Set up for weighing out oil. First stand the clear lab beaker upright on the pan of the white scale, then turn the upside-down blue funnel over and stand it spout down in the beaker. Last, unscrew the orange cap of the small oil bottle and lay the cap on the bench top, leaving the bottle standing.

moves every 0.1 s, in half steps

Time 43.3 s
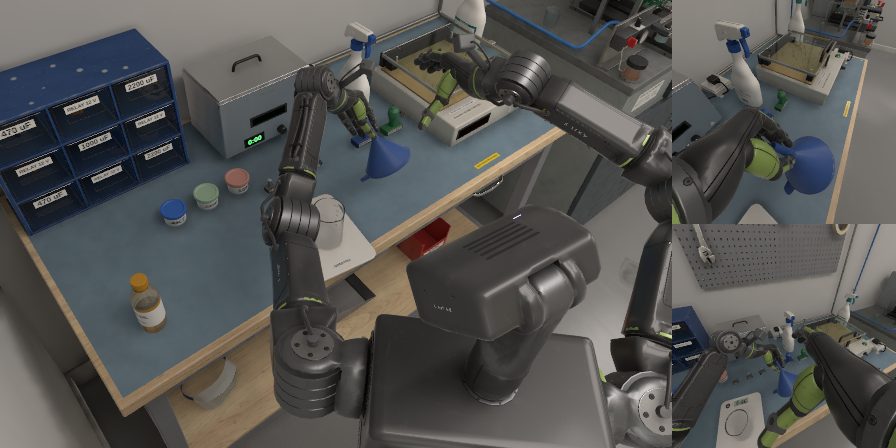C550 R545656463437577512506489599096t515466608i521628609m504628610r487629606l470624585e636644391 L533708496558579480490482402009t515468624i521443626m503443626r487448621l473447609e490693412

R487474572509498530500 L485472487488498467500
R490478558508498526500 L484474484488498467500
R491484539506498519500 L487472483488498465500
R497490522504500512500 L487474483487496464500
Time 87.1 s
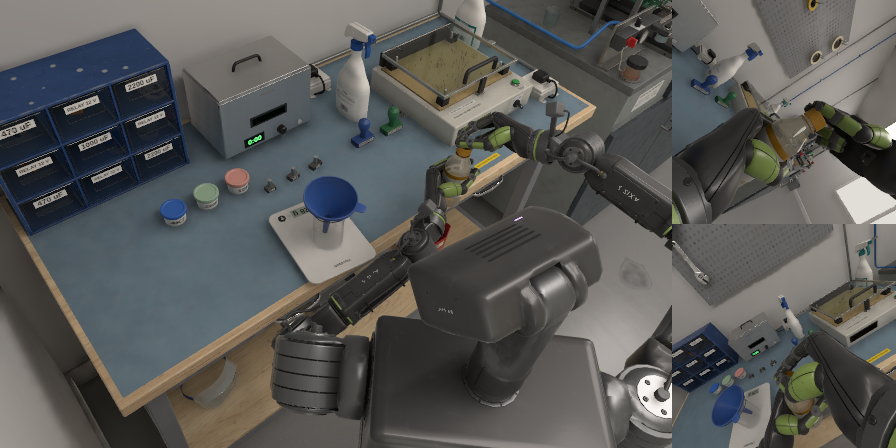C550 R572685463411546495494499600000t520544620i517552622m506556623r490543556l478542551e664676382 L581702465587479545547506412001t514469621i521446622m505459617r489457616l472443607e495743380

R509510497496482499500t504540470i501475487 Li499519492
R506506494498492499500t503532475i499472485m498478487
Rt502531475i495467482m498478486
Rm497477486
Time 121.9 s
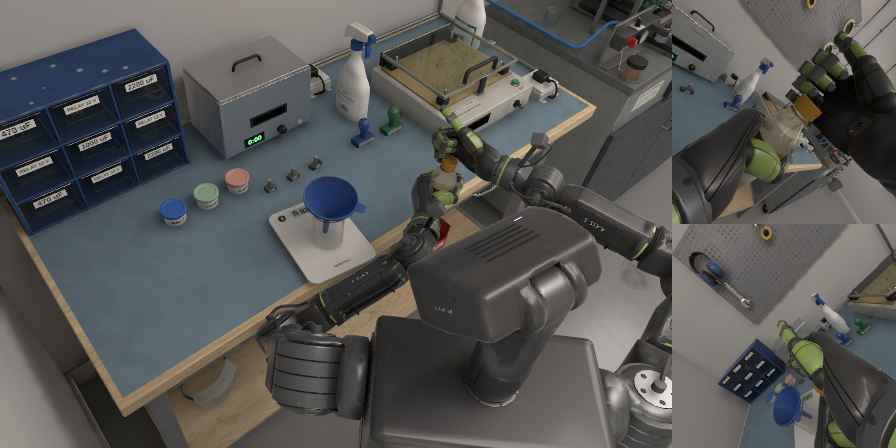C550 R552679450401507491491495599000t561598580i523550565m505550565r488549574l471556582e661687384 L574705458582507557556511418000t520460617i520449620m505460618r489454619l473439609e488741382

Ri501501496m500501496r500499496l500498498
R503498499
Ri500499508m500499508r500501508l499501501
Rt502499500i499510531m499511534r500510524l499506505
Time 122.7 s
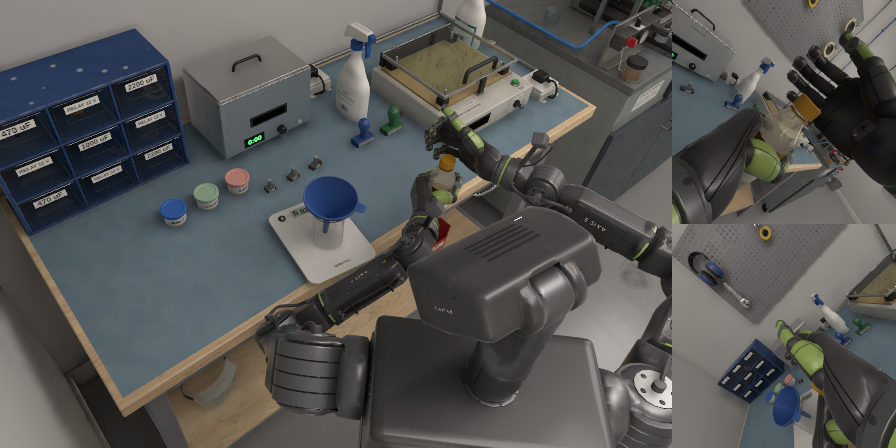C550 R552679450401508492491495599000t564596580i523574602m504576608r487576605l468567591e661687384 L574705459582507557556510418000t520460617i520449620m505460618r489454619l473439609e488741382

hold
R497498495
R496504492
R495508490498502499500e501510498 Lt504465479r500501499l500502500
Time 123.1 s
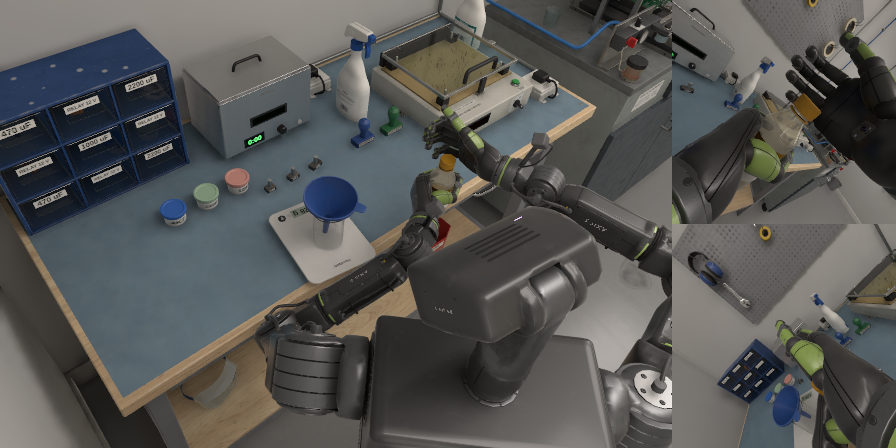C550 R552679450401508492491495600000t564596580i523580604m504584611r487579606l468569592e661687384 L574705459582507557556509418000t520460617i520449620m505460618r489454619l473439609e488741382

R493510489e496518501
R493508489500500500500e499520497
R492504491
R496500494
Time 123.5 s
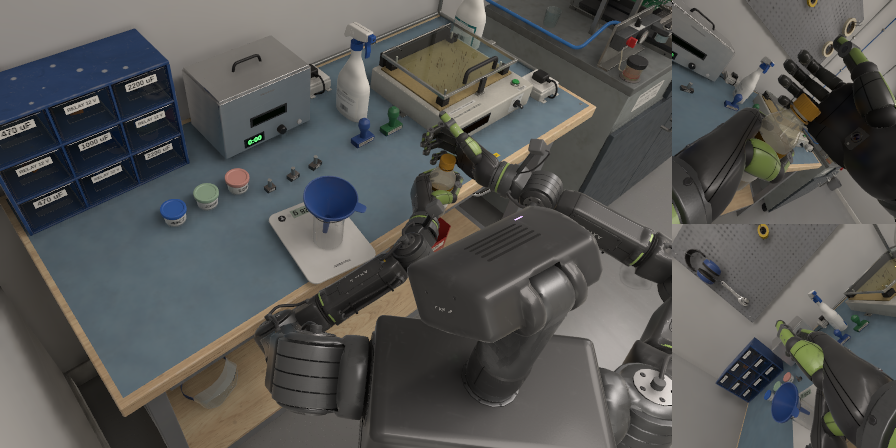C550 R552681449401508492492496600000t564596580i523580604m504584611r487579606l468569592e661691383 L574705459582507557556509418000t520460618i520449620m505460618r489454618l472439609e488741382

hold
Ll501503499
hold
R496498494
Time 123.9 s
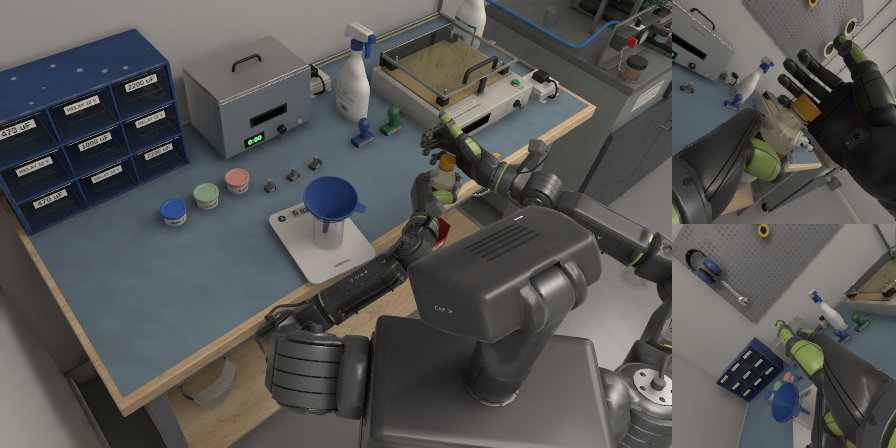C550 R551681449401508492492496600000t564596580i523580604m504584611r487579606l468569592e661691383 L574705459582507557556509418000t520460618i520449620m505460618r489454618l472440609e488741382

R492498493
R490500492
R490500492
R490498491
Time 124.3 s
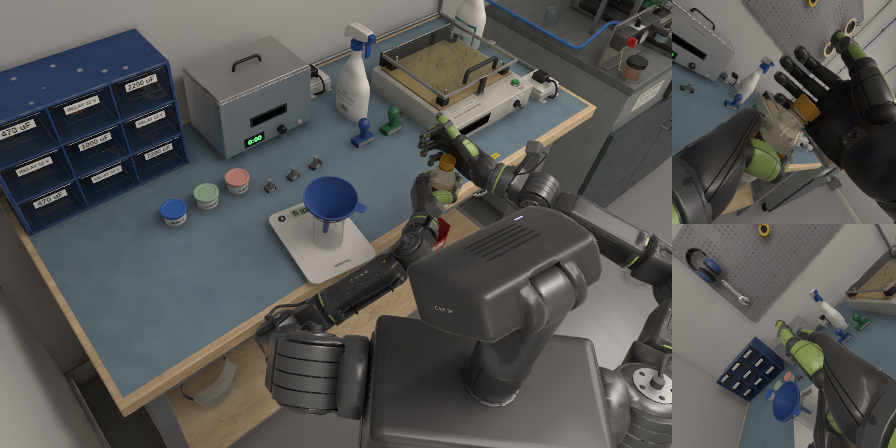C550 R550682448401508492492496600000t564596580i523580604m504584611r487579606l468569592e660693384 L574705459582507557556509418000t520460618i520449620m505460618r489454618l472440608e488741382

R490498491
R489498490
R489500490
R487500489
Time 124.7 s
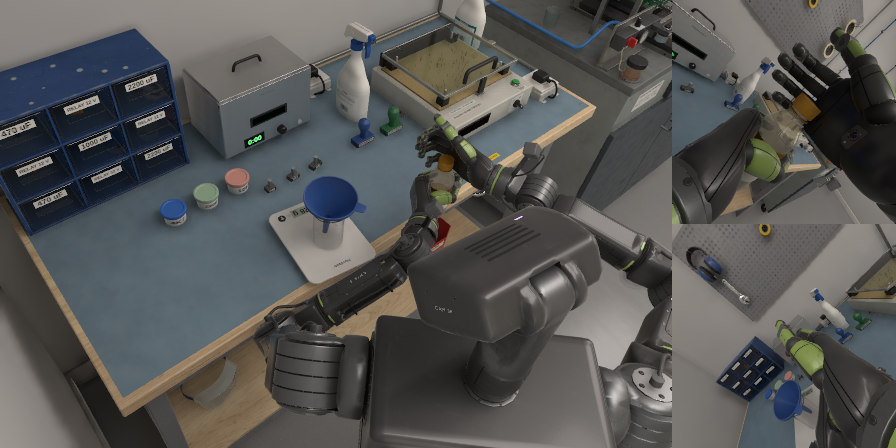C550 R549682447401508492492496600000t564596580i523580604m504584611r487579606l468569591e659695384 L573705458582506557556509418000t521460618i520449620m505460618r489454618l472440609e487741381

R499498497500500500500l500499499 L499496497500500500500
hold
hold
hold
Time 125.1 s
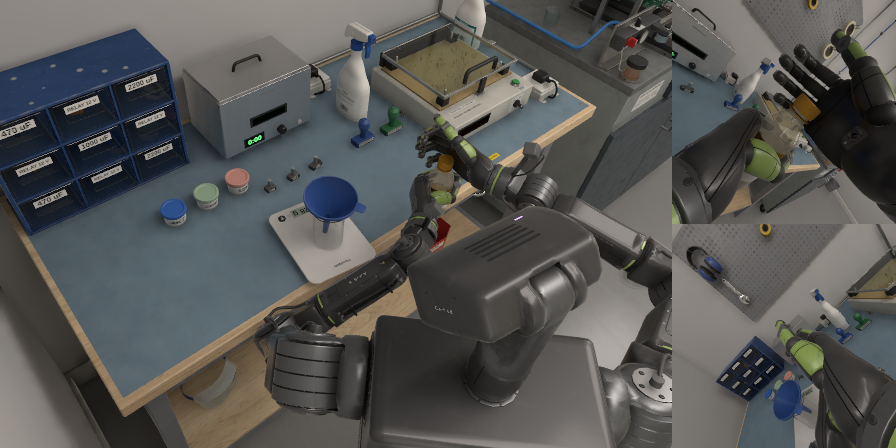C550 R549682447401509492492496600000t564596580i523580604m504584611r487579606l468568591e659695384 L573705458582505557556509418000t521460618i520449620m505460618r489454618l472440608e487741381

L501498498
Rl500500501
hold
R496498499501500498500
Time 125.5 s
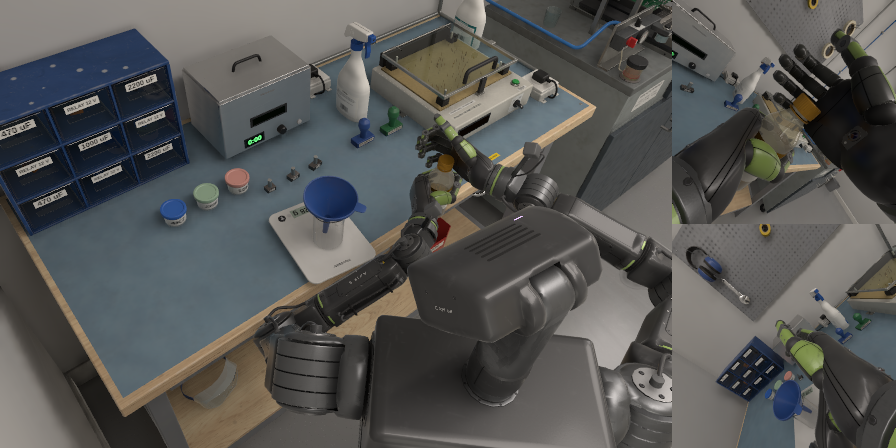C550 R549682447401508492492496600000t564596580i523580604m504584611r487579606l468568591e659695384 L573705458582505557556509418000t521460618i520449620m505460618r489454618l472440608e487741381

R494498500504500495500
R492498499507500492500
R490498499508500488500
R486498498508500488500
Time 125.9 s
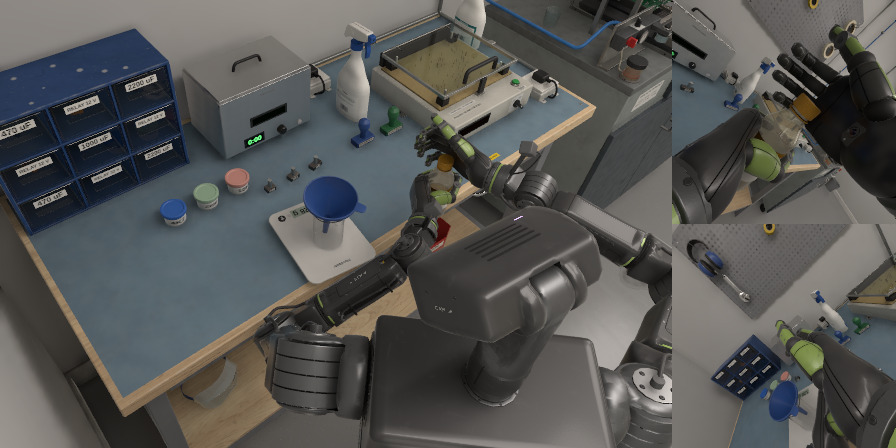C550 R548682448401515493492492599000t564596580i523580604m504584611r487579606l468568591e659693385 L573705459582505557556509418000t521460618i520449620m505460618r489454618l472440608e487741381

R484496497508500490500
R485496495506500494500 Lt503464478i500520490r500499501l501501500
R486496491503500497500
R486496491
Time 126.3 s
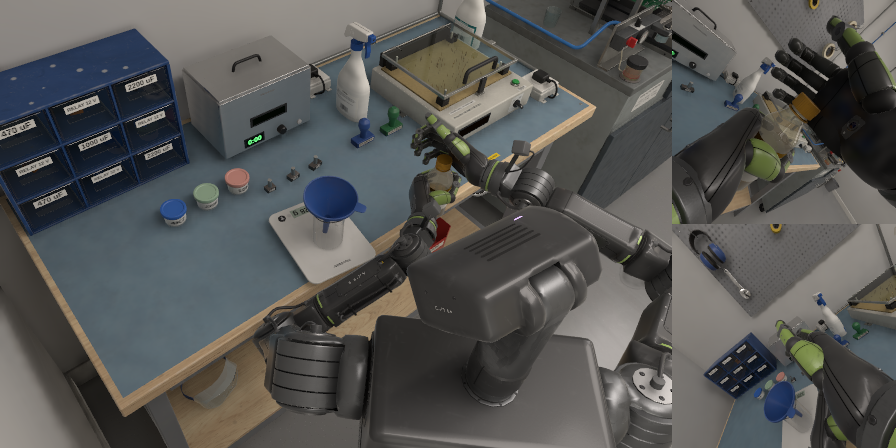C550 R546683448402520494492489599000t564596580i523580604m504584611r487579606l468568591e657693386 L573705458582505557556509418000t521459618i520449620m505460618r488454619l473440609e487741381

R488498492
R492500493500498500500
hold
hold
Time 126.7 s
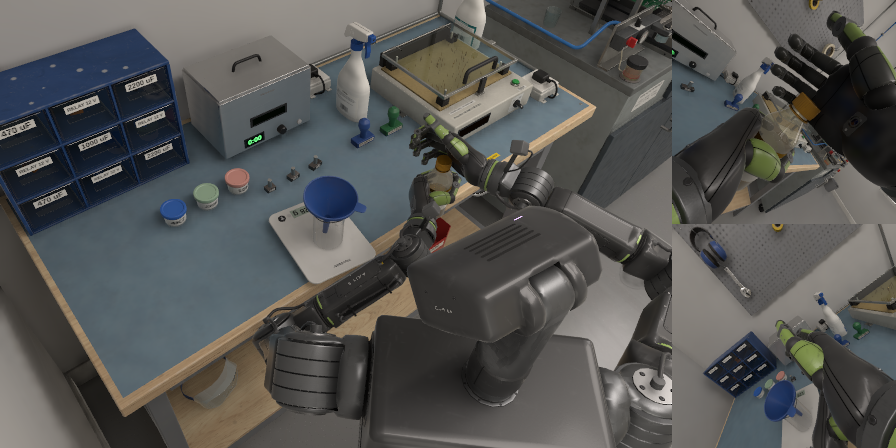C550 R546682447403521494491489599000t564596580i523580604m504584611r487579606l468568591e657692386 L573705458582504557556509418000t521459618i520449621m505460618r489453619l473440609e487741381

R490502492i500487493m500486492r501486492l502490493
R488504492
R488504492i500488492m501486492r501487492l501490493
Ri500490491m501489490r501489490l501492492
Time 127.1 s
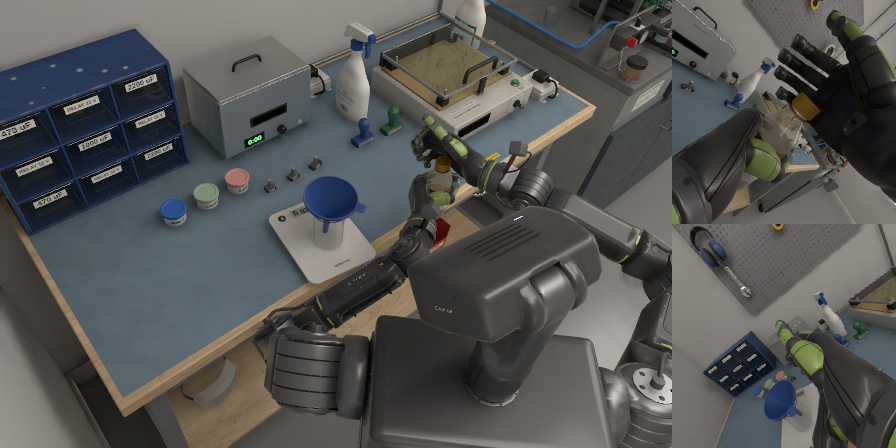C550 R545683447403522494491489599000t564596580i523567597m505570603r488565598l470558585e657693386 L573705458582504557556509418000t521459618i520449621m505460618r488453619l473440609e487742380

R490502492i500491491m500490490r500490490l500500501
Ri500492490m500491489r500492489l500502502
Ri500494490m500493489r500494489
Ri500494490m500493489r500494489
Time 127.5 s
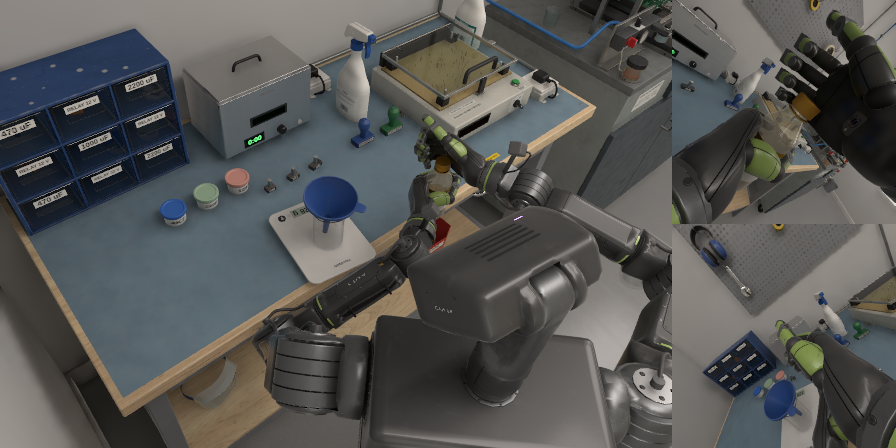C550 R545683447403522494491488599000t564596580i522557585m505558590r488554585l470558585e657693386 L572705458582504557556509418000t521459618i520449621m505460618r488453619l473440609e487742380

Ri500494489m500493488r500494489
Ri500494489m500493488r500494488
Ri500495489m500494488r500495488
Ri499500500m500501500r501500500l500498498
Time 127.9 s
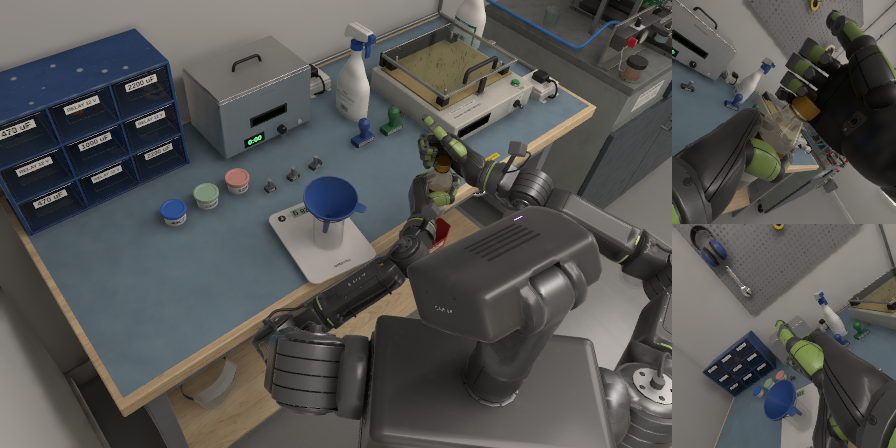C550 R545683447403522494491488599000t564596580i523550571m505550575r488547572l470558585e657693386 L572705458582504557556509418000t521459618i520449621m505460618r488453619l473440609e487742380

Rt498501500i500500499m500500499r500500499
Rt497502499i500500498m500500498r500500498l500497498
Rt495502499i501500497m500500497r499500497l500497497
R499498497500500500500t495502499i500500496m500500496r500500496l501497497
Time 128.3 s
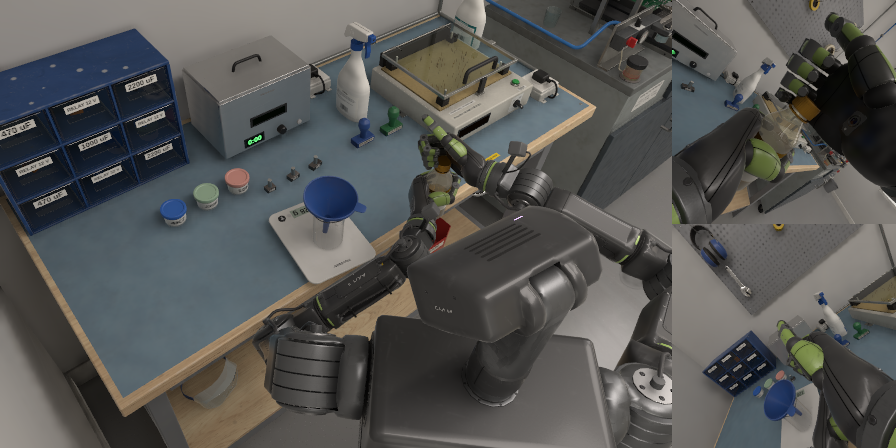C550 R545683447403522494491488599000t561597579i522550569m505550572r488546572l470555582e657693386 L572705458582504557556509418000t521459618i520449621m505460618r488453619l473440609e487742380

Rt495502499i500500497m500500496r500500496l501497497
Rt496502499i500500496m500500495l501498497
Rt496502499i500500496m500500495r500499496l500498498
Ri500500496m500500495r500499496l500498498
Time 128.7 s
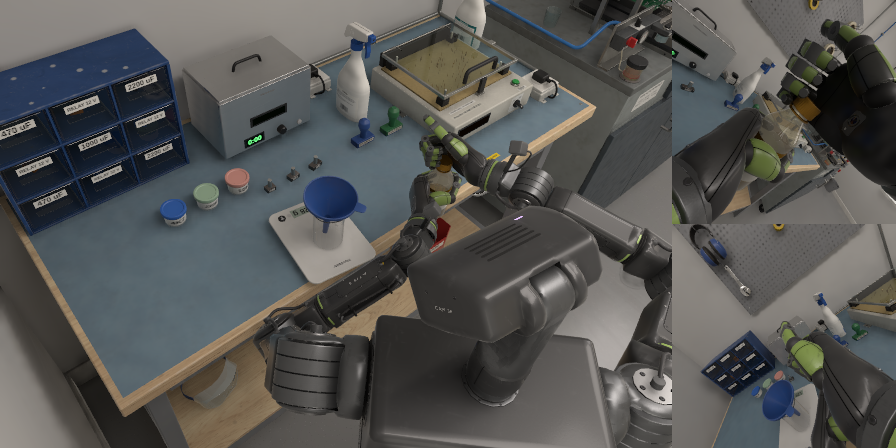C550 R546683447403523494491488599000t556599578i523550565m505550567r488546571l471552578e657692386 L573705458582505557556509418000t521459618i520449621m505460618r488453619l473440609e487741381

R499498497500500500500i500501496m500501496l500498498
Ri501501496m500501496r500500495
Ri501501496m500501496r500500495l500498498
Rm500501496l500498498 Lt503465478i500520490
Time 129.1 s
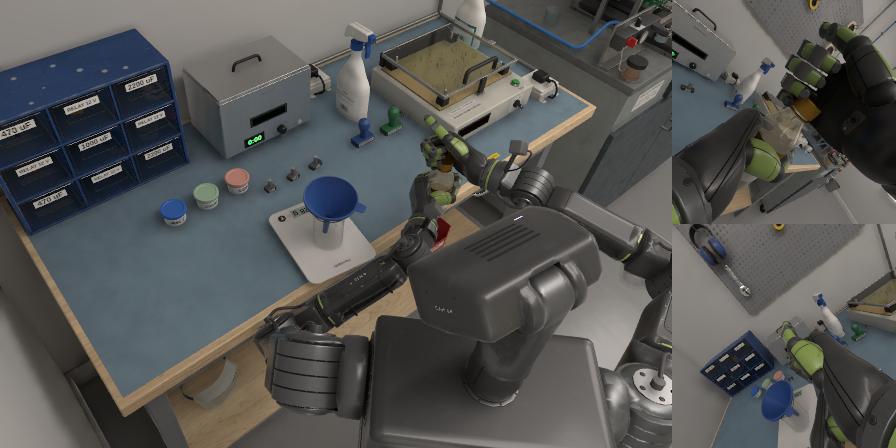C550 R546683448403524494491488599000t555600578i523549561m505550564r489545570l471550577e657692386 L573705458582505557556509418000t521459618i520449621m505460618r488453619l473440609e487741381

R499498497500500500500i500501496m500501495r499500495 Lt503466478r500501499l501501500
Ri500501496l500499498
Ri500501496m500501495r499500495l500499498
Ri500501496m500501495r500500495
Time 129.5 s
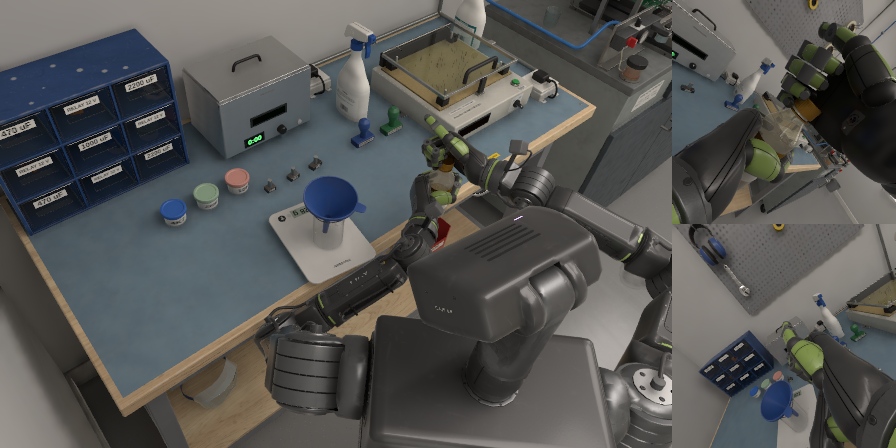C550 R546683448403524495491488599000t555600578i523548558m505548560r488544569l471549575e657692386 L573705458582506557556509418000t520459617i520449621m505460618r488454618l473439609e488741381

Rl500499498
R492500493499498504500t501499500i500499504m500500505r500501503l500501501 Lt503466479i499520489
R487500489498498508500t506498501i499505527m500506531r500511523l499508509
R487502489t508496502i500524544m500528549r499527534l498516514 Lt503467479i499519489
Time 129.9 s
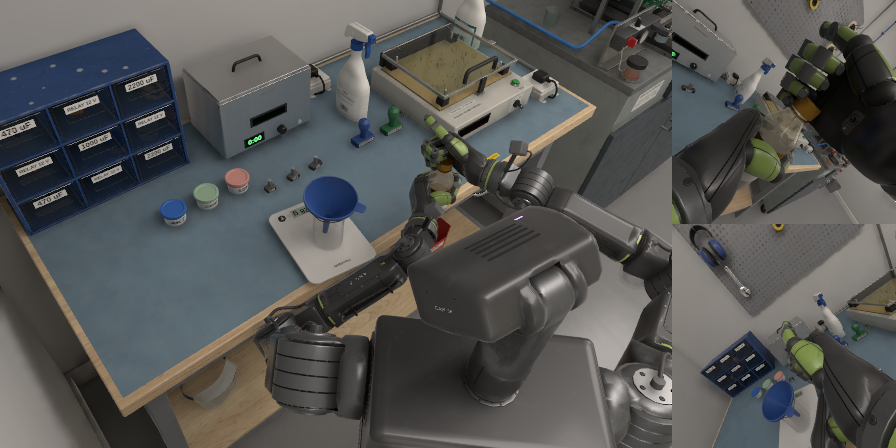C550 R546683447403522494492488599000t556599578i522546563m505546566r488545575l471551578e657693386 L573705458582505557557509418000t521459617i521449620m505460618r488454618l473439609e487741381

R489502490t507497502i500531540m500536544r499533531 Lt503465479i498520490
Rt505497501i501527522l498511507
Ri500515507m500517507l498510504
Ri500507502l499505502
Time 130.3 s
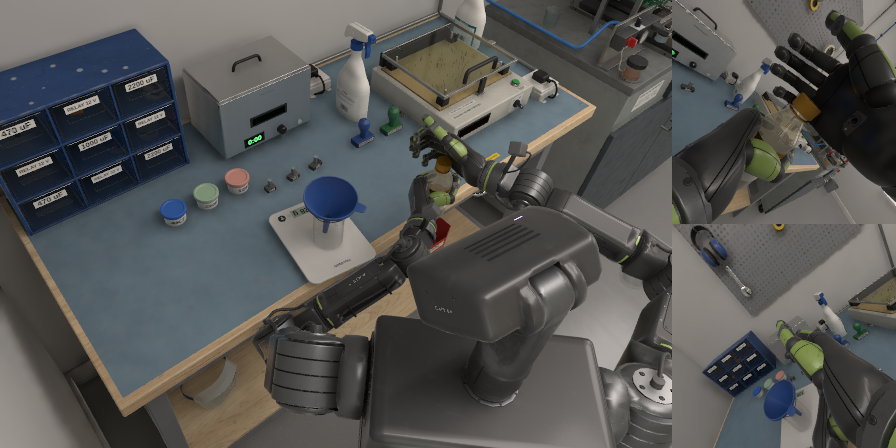C550 R545683447403522494491488599000t564596580i523576604m505581610r487577606l468567591e657693386 L573705458582504557556509418000t521459617i521449621m505460618r488454618l473439609e487742380

Rl500502501
R493502496m500501500r500501500
R495500496
R496500499
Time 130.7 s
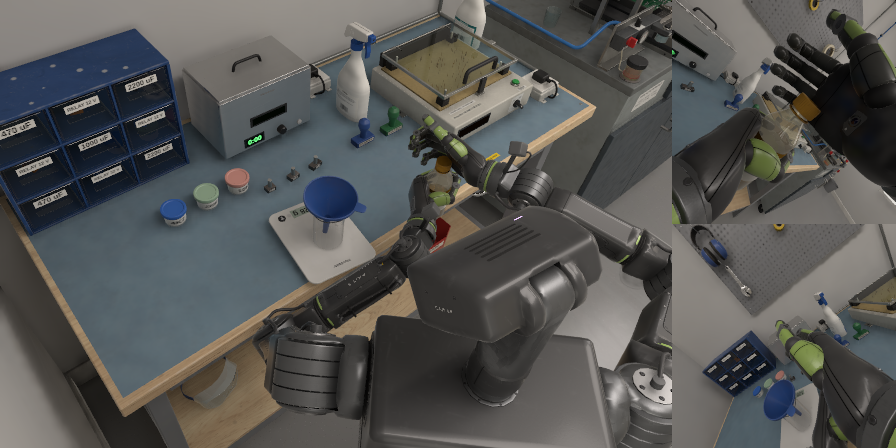C550 R545683447403522494491488599000t564595580i523580605m505584611r487578606l468569591e657693386 L573705458582504557556509418000t521459617i521449621m505460618r488454618l473439609e487742380

R498500499
R500498500
R502498501
R504498501499500504500
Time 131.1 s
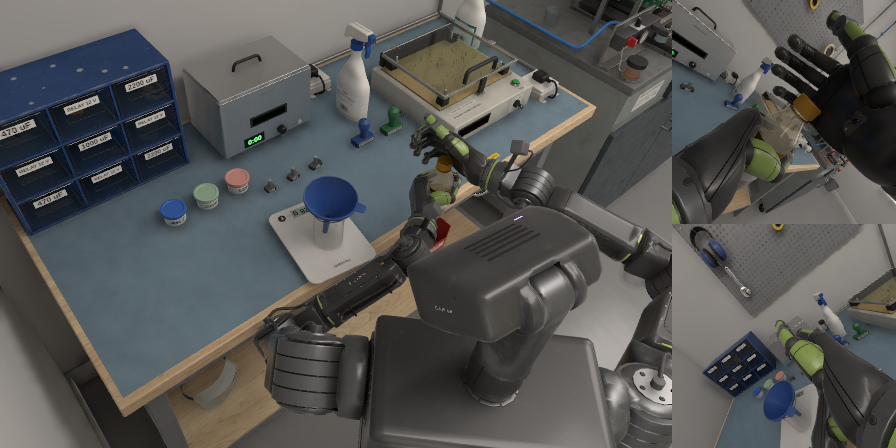C550 R546683448403522494491488599000t564595580i523580605m505584611r487578606l468569591e657692386 L573705458582505557556509418000t521459618i521449621m505460618r488454618l473439609e487741381

R505496504
R511494510498502506500 Li498521489r500500501
R517492514496504507500
R526490517495506509500
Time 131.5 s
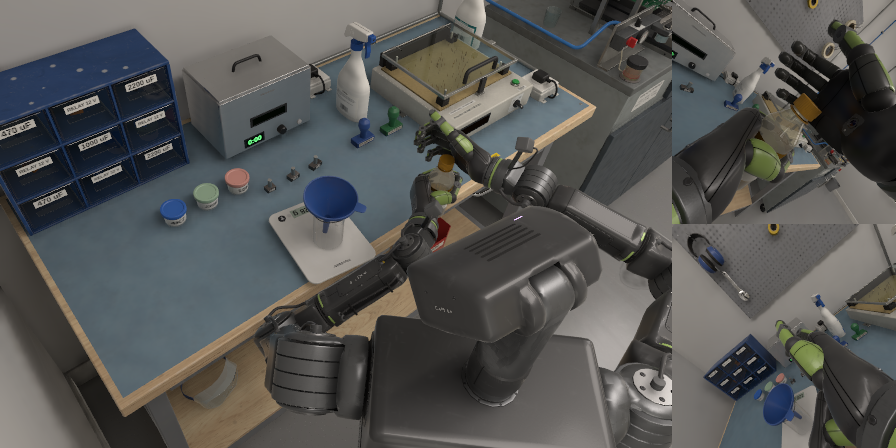C550 R549682450402519495493490599000t564595580i523580605m505584611r487578606l468569591e658691385 L573705458582506557556509418000t521459618i521449621m505460618r488454619l473439609e487741381

R532486517494508511500 L499498497499500502500r500498501
R539490515494508513500
R543492510494508513500
R545498504494508511500 Lr500502499
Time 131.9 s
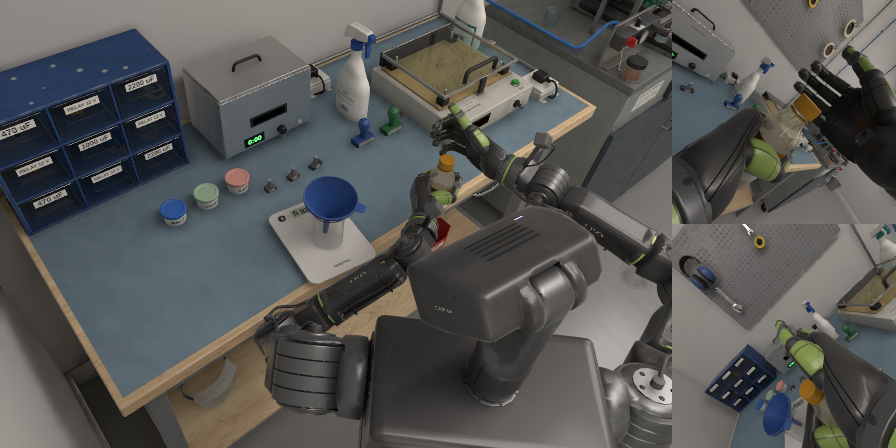C550 R557680454400510500499495600000t564595580i523580605m505584611r487578606l468569591e662692382 L573705458582506557556510418000t521459618i521449621m505460618r488452620l473439609e487741381

R545502498496506511500
R547506492496506511500
R545508490495506509500 Lr500499500
R540510488496506507500
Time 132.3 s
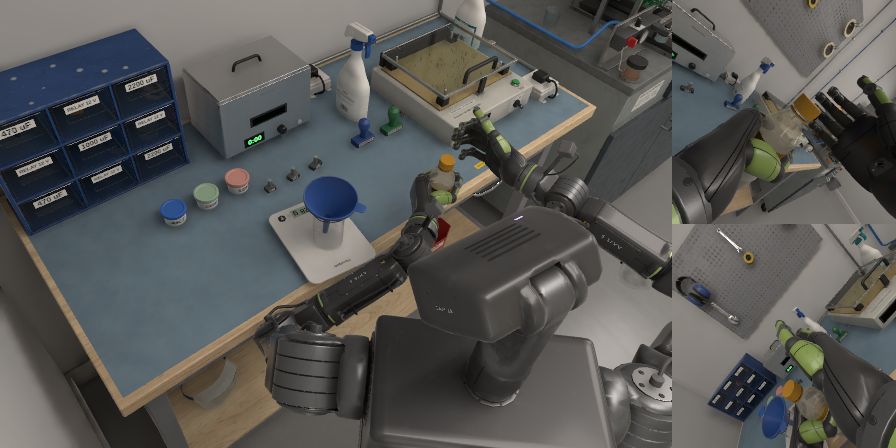C550 R567681454400502504504498600000t564595580i523580605m505584611r487578606l468569591e668694375 L573705458582506557556510418000t521459618i521449621m505460618r488453619l473439609e487741381

R532510487498504506500
R523508488498502506500 Lr500503499
R513502492
R504500495
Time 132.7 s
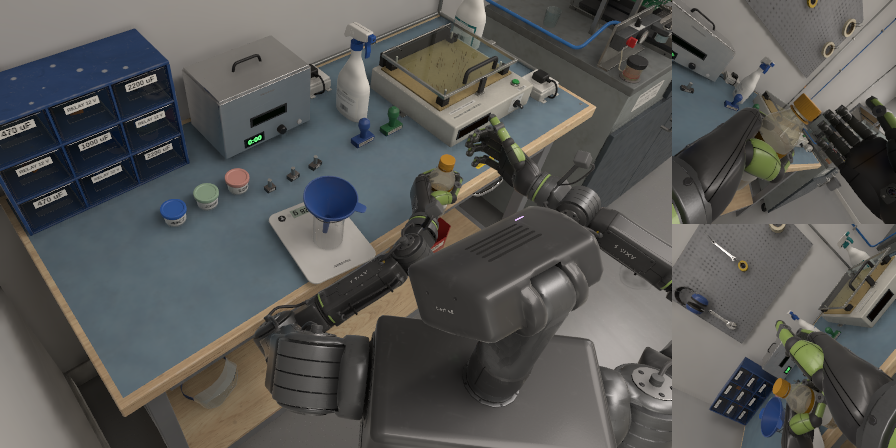C550 R574683452400498507507500600000t564595580i523580605m505584611r487578606l468569591e672694371 L573705458582506557556510418000t521459618i521449621m505460618r488454619l473439609e487741381

Li498522488r500497501
R497498497 Lr499495502
Lr500497501
Lr501504498l501501500
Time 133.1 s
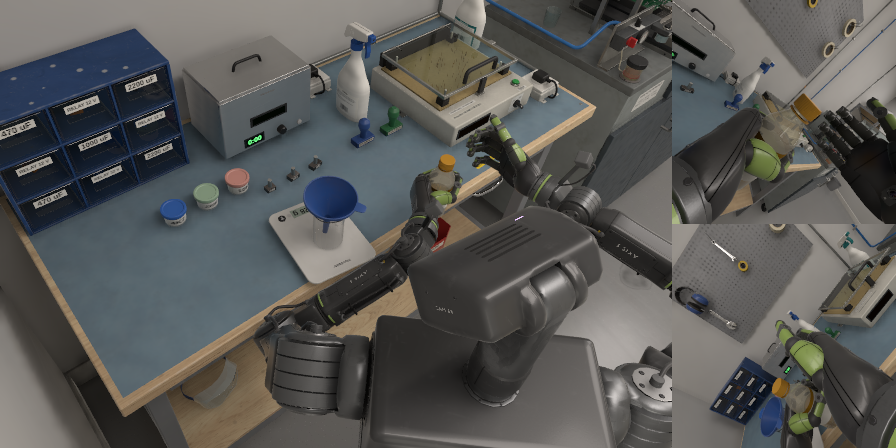C550 R574683452400498507507500600000t564595580i523580605m505584611r487578606l468569591e672693371 L573705458582506557556510418000t521460618i521449621m505460618r488451620l473439609e487741381

hold
Rt505495504i500502505m500498499 Lr501503499
Rt512469521i498509515m500488496r500492498l500497499 Lr500499501
Rt500438538i495518519m500469482r501477489l503487494
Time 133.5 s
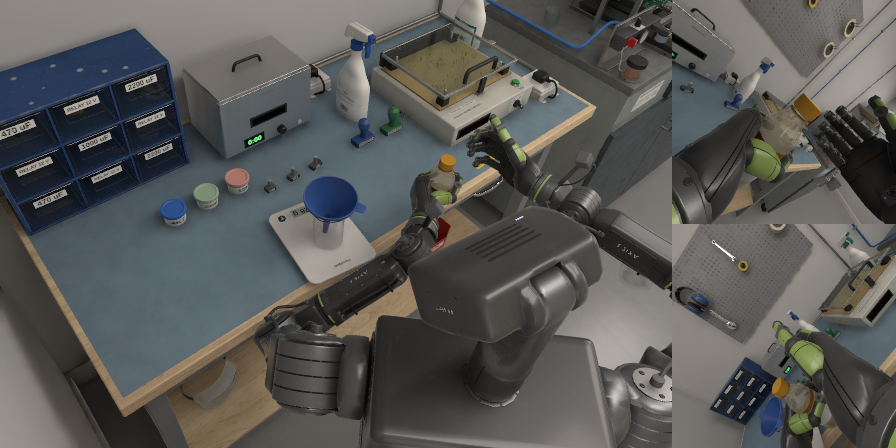C550 R574683452400498506506500600000t570588585i522583611m505581610r487577605l468569591e672693371 L573705458582506557556510418000t521460618i521449621m505460618r489454619l473438609e487741381

Rt466414541i493518514m501465470r502466473l507475483
Rt442420525i494514504m501474470r503470468l509475473
Rt453448508i497507500r502485475l509484477
Rt476474497
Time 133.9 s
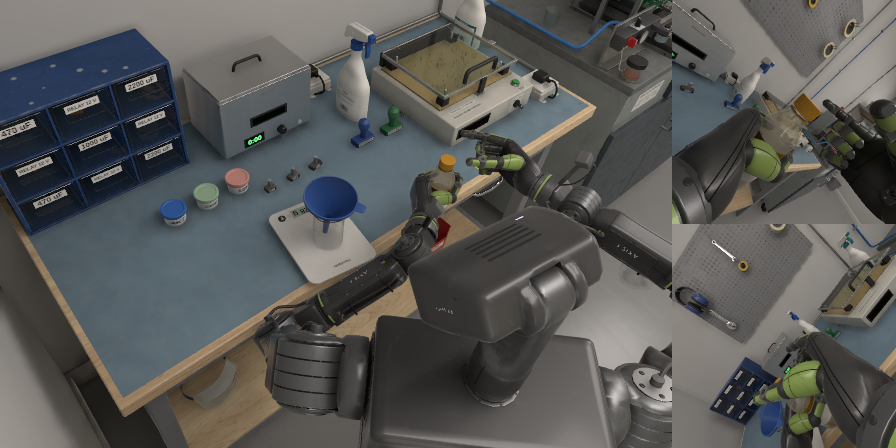C550 R574683452400498506506500600056t533503626i515603624m506546580r489543577l476542570e672693371 L573705458582506557556510418000t521460618i521449621m505460618r489453619l473438609e487741381

Rt489491498m500498497r500499494l502499494 Lt503466479
Rr500499496l502500496 Lt503467479i498521489
Rt495505501i500497501l501500497 Lt503466479
R495498496t499511501i500489501l500499499 Lt503467479i498520489
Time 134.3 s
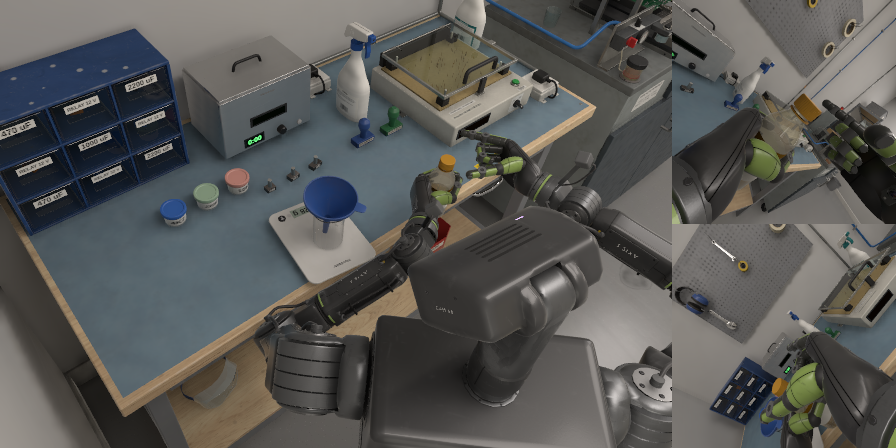C550 R574683452400498506506500600070t515489623i515605624m506544575r490540567l479540560e672693371 L573705458582506557556510418000t521459617i521449621m505460618r489453619l473438609e487741381

R495502496t500514501i500489501 Lt503465479i498522488
R493506496498502499500t500512500i500486500
R490510497499502497500t500511500i500487500
R490514497t500504500i500494501m500500499
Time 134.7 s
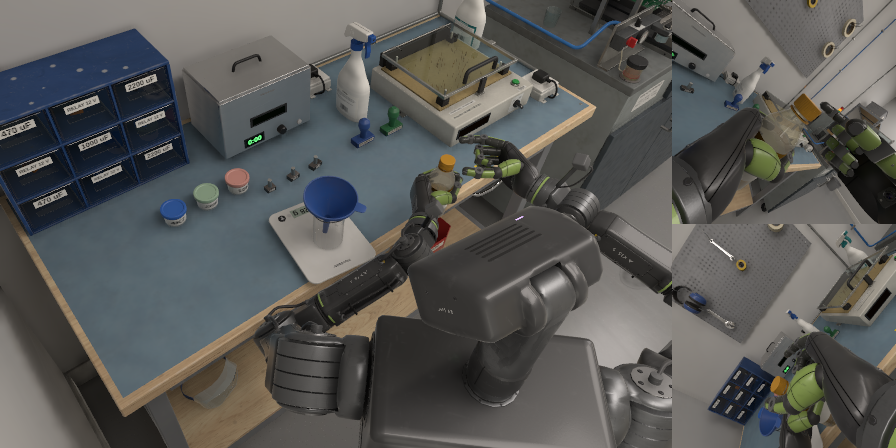C550 R573685452400499507507501600046t515505624i515588625m506543575r490540566l478539560e671697371 L573705458582506557556510418000t521460618i521449620m505460618r489453619l473438609e487741381

R488512498t500522499i501478499m501500497r500500498l501500498
R486512498t500505500i500495500m501500500r500500499l501500500
R486508498501500498500t500503500
R484504497t500495500m500500501r500500501l500500501
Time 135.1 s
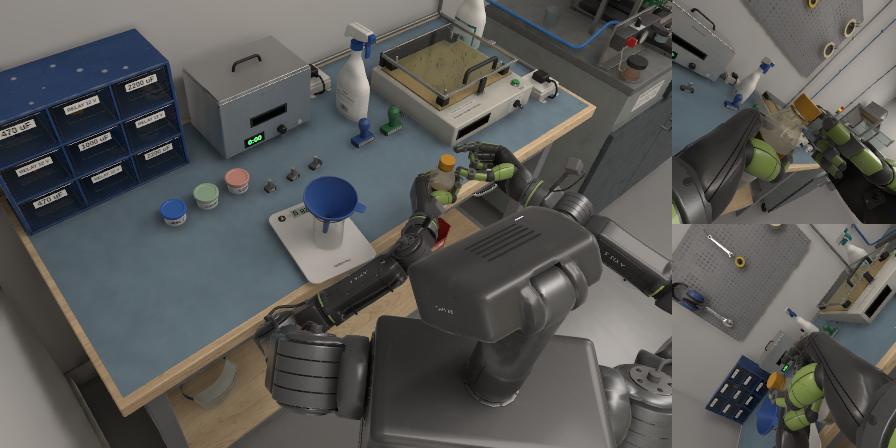C550 R571688452400500507507500600030t515515625i515577625m507543574r490540565l479539559e669701371 L573705458582506557556510418000t521460618i521449620m505460618r489453619l473438609e487741381

R484502497
R485502499
R485502499
R486500498
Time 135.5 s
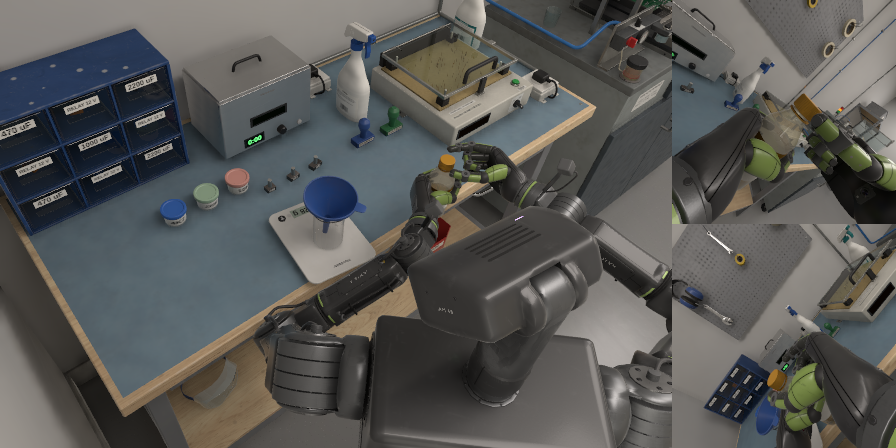C550 R568689452400500507507500600034t515513624i515580625m506543574r490540566l479539560e667704372 L573705458582506557556510418000t521460618i521449620m505460618r489453619l473438609e487741381

R489500496
R490500497
hold
R496498499
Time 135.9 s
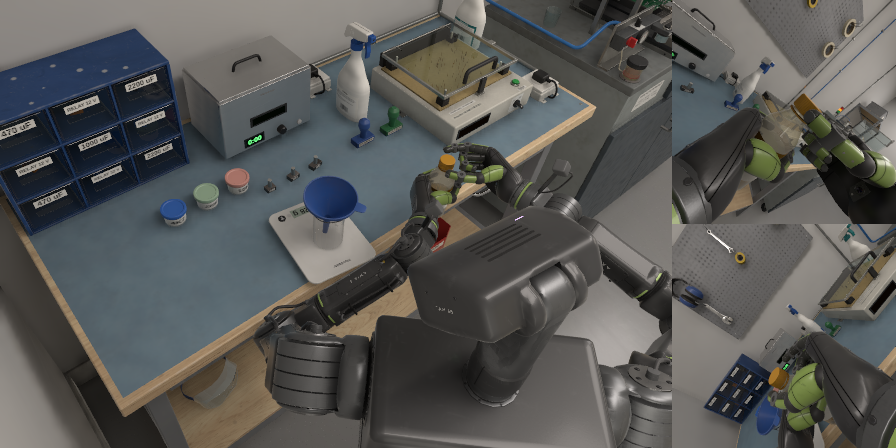C550 R566689452400500507507500600034t515513624i515580625m506543574r490540566l479539560e666706373 L573705458582506557556510418000t521460618i521449620m505460618r489453619l473438609e487741381

hold
R497498497
hold
Rt500505500i500497500
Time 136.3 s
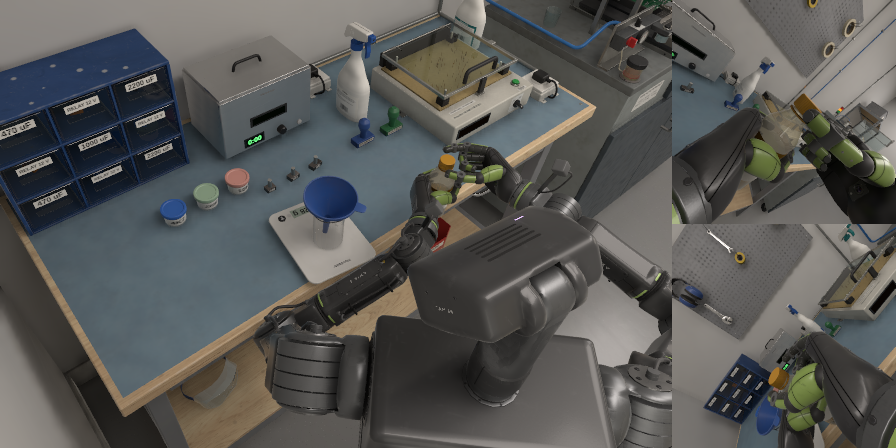C550 R566689452400500507507500600034t515513624i515580625m506543574r490540566l479539560e665706373 L573705458582506557556510418000t521460618i521449620m505460618r489453619l473438609e487741381

R496496494t501513499i501489499r500500499l500500499
R494496494t500503500i500498500r500501500l501500500
R492496493t500515498i501485498m500500499r500500499l500500499
R490496491t499497500i499502500m499500500r500500501l500500501
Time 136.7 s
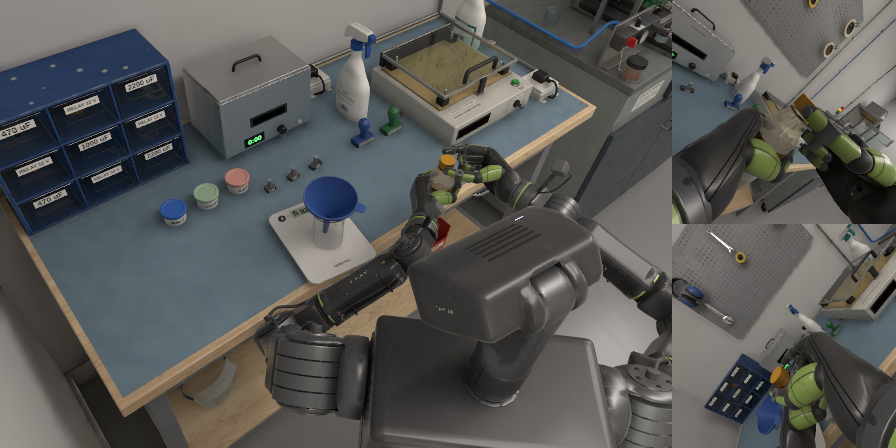C550 R565689452400500507507500600022t516521624i516573625m506543574r490540566l479539559e665708373 L573705458582506557556510418000t521460618i521449620m505460618r489453619l473438609e487741381

R492496493
Rt499492501i499507501m500500501
Rt500496501
Rt500504500i500497500
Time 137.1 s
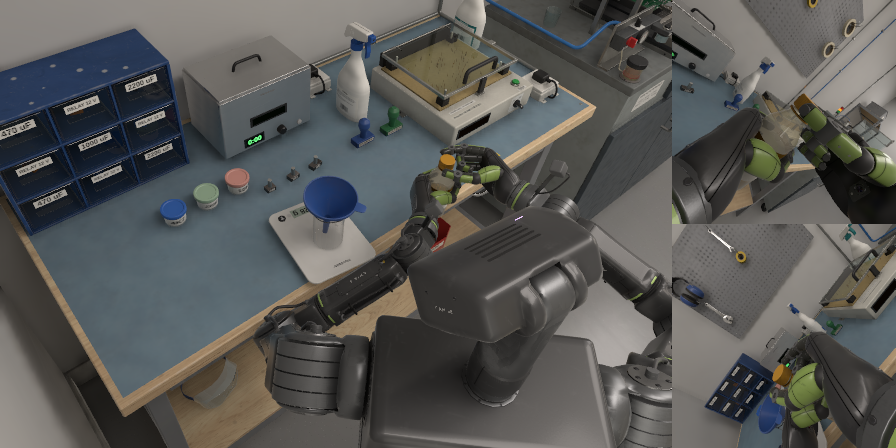C550 R565688451400500507507500600027t514518625i515575625m506543574r490540567l478539560e664709373 L573705458582506557556510418000t521460618i521449620m505460618r489453619l473438609e487741381

Rt500507500i500495500r500500499
Rt500507500i500495500
Rt500505500i500496500
Rt500504500i500495500
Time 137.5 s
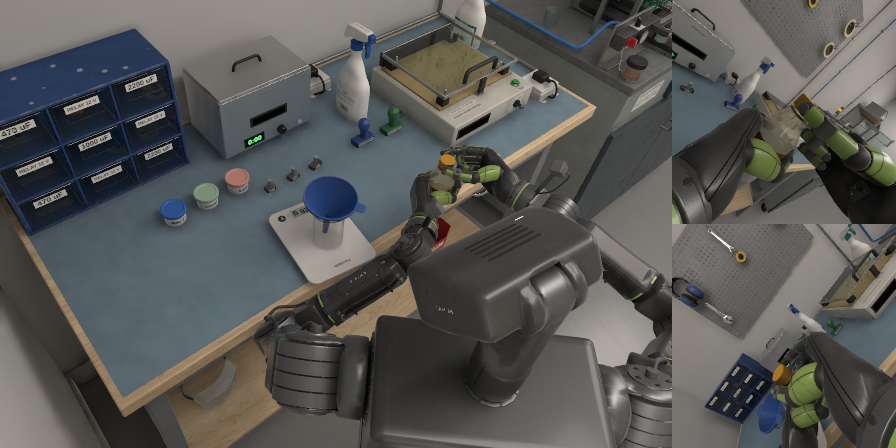C550 R565688451400500507507500600017t515525625i515570625m506543574r490540566l478539560e664709373 L573705458582506557556510418000t521460618i521449620m505460618r489453619l473438609e487741381

Rt500505500i500495500
Rt501500500i500495500
Rt500501500i500499500
Rt502519494i503482494m500500499r500500499l501500498
